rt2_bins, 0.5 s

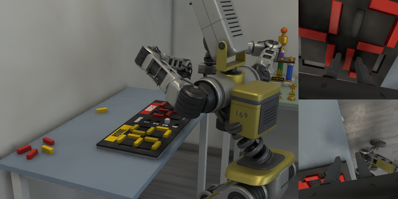R 340 -310 104, 0 0 -100, -94 -35 0, 33. L 366 -128 35, 0 1 -100, 35 -94 -1, 33. Base. Camera -615 1091 592, 67 -68 -31, -71 -70 0

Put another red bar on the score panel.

0 128 128 128 128 128 128 179 128 130 148 128 128 128 179 128 128 128
